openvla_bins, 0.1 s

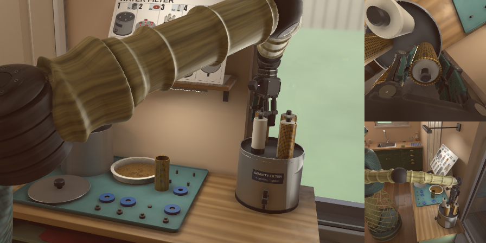R 272 -8 1286, -4 95 30, -41 -29 87, 48. Base. Camera 631, 3 -95 -30

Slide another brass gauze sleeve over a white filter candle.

128 128 128 128 128 128 138 128 128 128
